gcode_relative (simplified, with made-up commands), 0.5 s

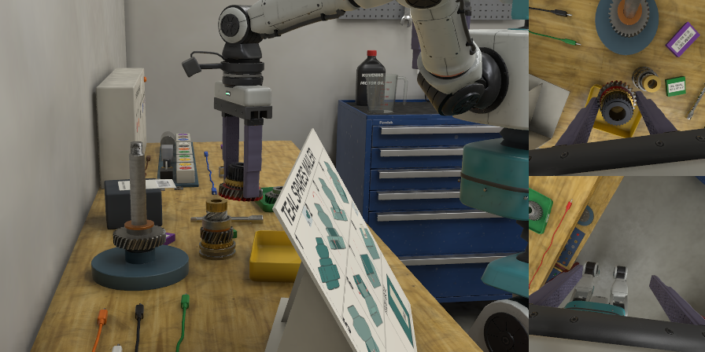R 368 -61 314, 0 0 -100, 0 -100 0, 128. L 175 588 147, 1 1 -100, 99 -11 0, 71. Base. Camera -787 1157 426, 82 -52 -23, -54 -84 1

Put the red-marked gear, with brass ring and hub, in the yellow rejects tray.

T2 G91 G1 X-29.3 Y-66.5 Z-54.5 A0.0 B0.2 C4.0 S60.6
